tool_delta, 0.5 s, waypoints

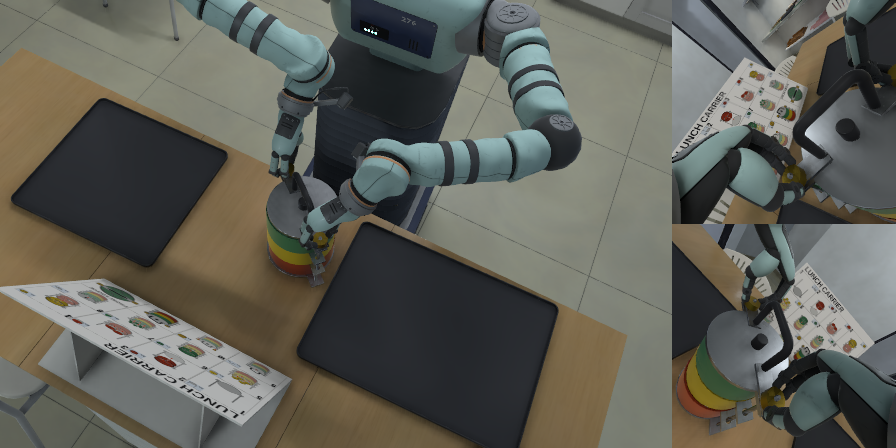R -16 940 655, 0 100 0, -44 0 -90, 19, tips 14 23 104, 21 55 105, 5 54 105. L 49 938 506, 0 100 0, 90 0 44, 19, tips 13 -24 104, 20 -55 105, 4 -55 105. Base. Camera 1125, 7 87 49, 100 -8 0

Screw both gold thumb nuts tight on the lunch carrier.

R451508494500500473485t502524491i498488496m500488494 L537502496500499472485t503479492i498512496m501510496 B500500500
